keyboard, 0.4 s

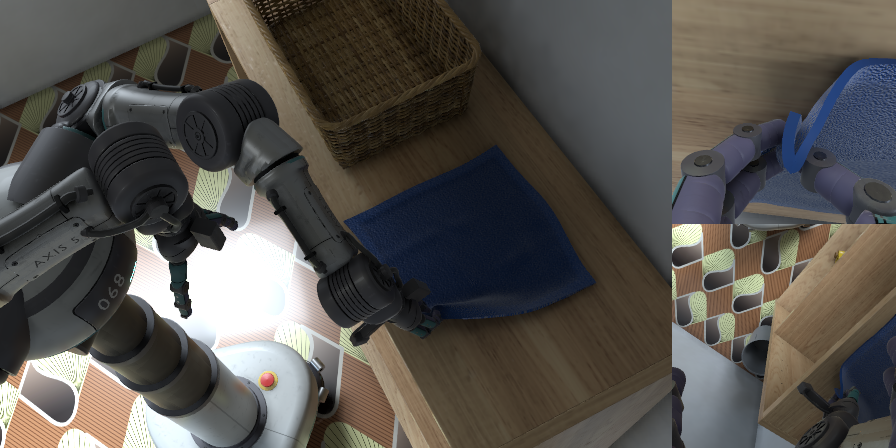R -217 612 288, 0 100 0, 33 0 94, 83, tips 0 -50 96, 8 49 97, -8 49 97. L -2 824 300, 42 90 14, -42 5 90, 0, tips 0 6 95, 8 -3 97, -8 -2 98. Camera 1871, -12 88 46, 99 14 0

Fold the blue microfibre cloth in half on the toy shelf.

L> a25 r35 w56 k2 j9 thumb 0 3 3 index 0 -2 2 middle 0 -2 2
